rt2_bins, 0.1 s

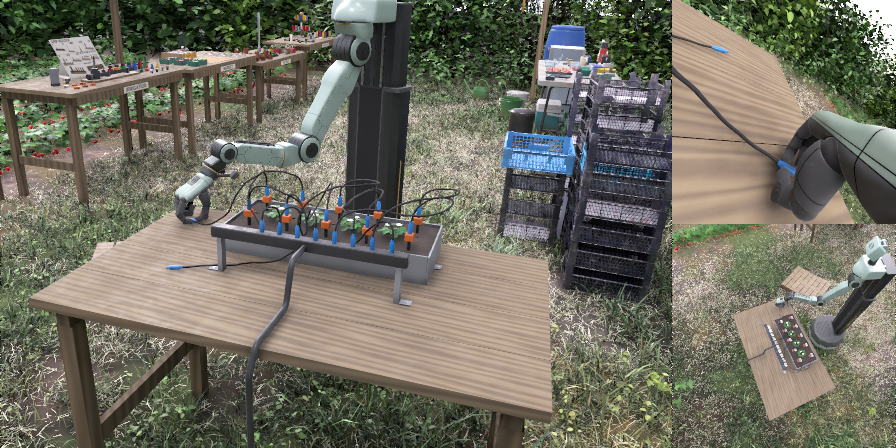R 773 -121 758, 6 -1 -100, 96 -26 6, 1, tips 22 40 129, 25 67 131, 8 52 89, -14 48 80. Base. Camera 1925 1333 1507, -74 -55 -38, -61 79 3

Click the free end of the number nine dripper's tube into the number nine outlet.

0 128 128 128 128 128 128 255 129 131 127 129 126 127 128 128 125 128 128 125 128 128 128
